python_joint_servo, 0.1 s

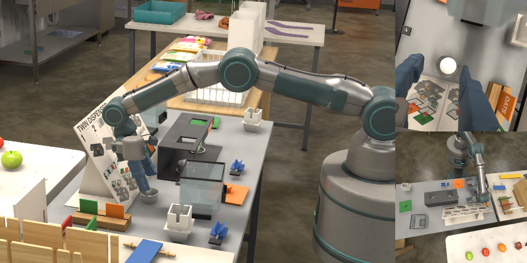R joints -14 72 49 1 79 4, 670 166 68, -33 -7 -94, -17 99 -1, 72. Torso joints 203. Base. Camera -29 1536 888, 34 -86 -38, -92 -38 4
arm.servo_j([-0.248, 1.250, 0.849, 0.017, 1.382, 0.072])
arm.gripper.move(0.072)
torso.move(0.203)
base.move(0.000, 0.000, 0.000)

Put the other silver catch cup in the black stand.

arm.servo_j([-0.247, 1.254, 0.855, 0.020, 1.373, 0.068])
